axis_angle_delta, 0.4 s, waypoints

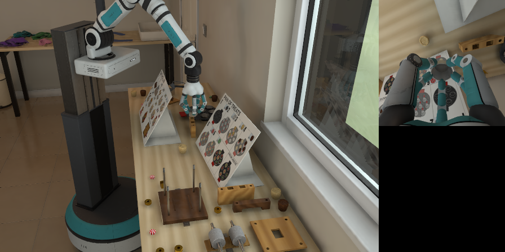R 622 -55 1050, 0 -1 -100, 64 77 0, 42, tips 0 -29 146, 28 -9 146, 17 24 146, -17 23 146, -28 -9 146. Base. Camera 1280 -1492 1773, -38 80 -46, 91 42 0

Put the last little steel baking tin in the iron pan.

position: -5.9 14.2 -0.3; rotation: 0.99 0.05 0.16 0.3; gripper: 2.7; thumb: 0.0 0.3 -0.1; index: -0.5 0.2 -0.2; middle: -0.3 -0.5 -0.2; ring: 0.3 -0.3 -0.1; little: 0.5 0.2 -0.2
base: 0.0 0.0 0.0
